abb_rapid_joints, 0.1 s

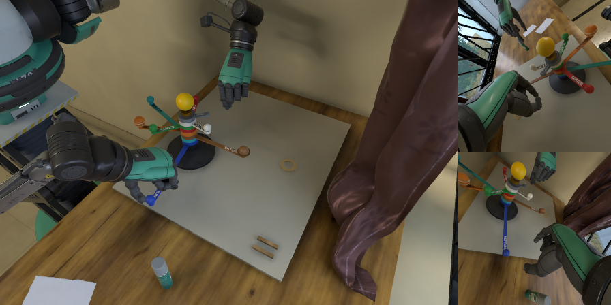R joints 65 27 -40 96 71 -86 -22, 537 -39 155, 0 0 -100, 32 95 0, 37, tips 15 11 124, 15 82 125, 6 44 75, -10 40 66, -21 39 60. L joints 111 68 -102 92 125 -67 -61, 520 278 150, 0 1 -100, -22 98 1, 3, tips 15 -34 124, 16 -60 126, 7 -44 67, -10 -41 59, -22 -41 53. Torso joints 189. Base. Camera 838 -269 641, -34 58 -74, 86 50 0
T_ROB_R: MoveAbsJ [64.5,26.6,-39.9,96.3,71.3,-86.0,-21.9], vmax, fine, tool0;
T_ROB_R: g_MoveTo 36.8;
T_ROB_R: Set_thumb [14.9,11.1,124.5];
T_ROB_R: Set_index [15.3,81.9,125.2];
T_ROB_R: Set_middle [6.1,43.9,74.5];
T_ROB_R: Set_ring [-9.6,40.0,66.1];
T_ROB_R: Set_little [-21.5,39.3,59.7];
T_ROB_L: MoveAbsJ [111.5,68.5,-102.2,92.1,125.0,-67.3,-61.4], vmax, fine, tool0;
T_ROB_L: g_MoveTo 2.6;
T_ROB_L: Set_thumb [15.1,-34.2,124.5];
T_ROB_L: Set_index [16.0,-59.5,125.7];
T_ROB_L: Set_middle [6.6,-44.0,66.6];
T_ROB_L: Set_ring [-9.9,-41.3,59.0];
T_ROB_L: Set_little [-21.5,-40.8,53.4];
Set_torso [189.4];
Set_base [0.0,0.0,0.0];

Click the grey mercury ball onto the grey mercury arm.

T_ROB_R: MoveAbsJ [64.5,26.6,-39.9,96.3,71.2,-85.9,-22.0], vmax, fine, tool0;
T_ROB_R: g_MoveTo 36.7;
T_ROB_R: Set_thumb [15.0,11.3,124.1];
T_ROB_R: Set_index [15.3,82.0,125.2];
T_ROB_R: Set_middle [6.0,43.8,74.1];
T_ROB_R: Set_ring [-9.6,39.9,66.0];
T_ROB_R: Set_little [-21.3,39.3,59.8];
T_ROB_L: MoveAbsJ [116.0,67.5,-104.0,97.3,126.2,-67.4,-57.6], vmax, fine, tool0;
T_ROB_L: g_MoveTo 0.0;
T_ROB_L: Set_thumb [15.9,-40.6,122.2];
T_ROB_L: Set_index [16.6,-54.0,123.3];
T_ROB_L: Set_middle [6.5,-43.9,66.4];
T_ROB_L: Set_ring [-10.5,-40.9,59.7];
T_ROB_L: Set_little [-20.6,-39.9,54.0];
Set_base [-0.1,0.0,0.0];
